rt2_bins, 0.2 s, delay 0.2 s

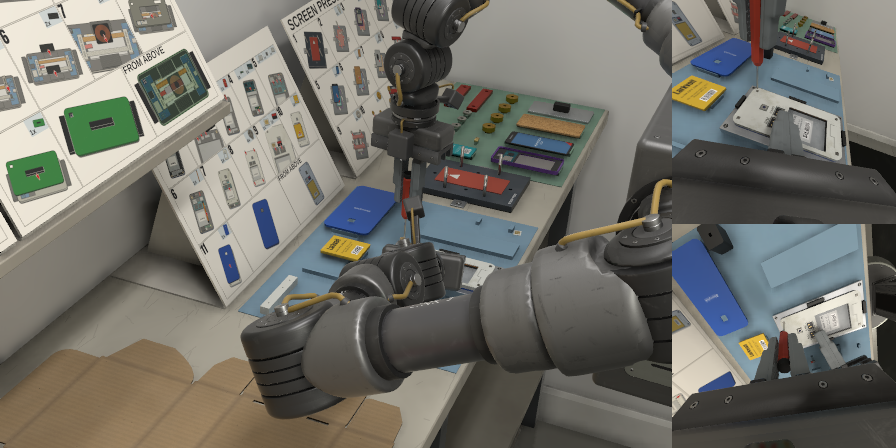R 499 -256 106, 0 0 -100, -99 12 0, 14. L 440 -209 34, 19 -88 -42, -98 -21 0, 0. Base. Camera 17 1048 823, 36 -79 -49, -90 -43 4

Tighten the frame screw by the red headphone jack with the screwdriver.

0 128 128 129 128 128 208 254 128 128 128 128 128 128 255 128 128 128
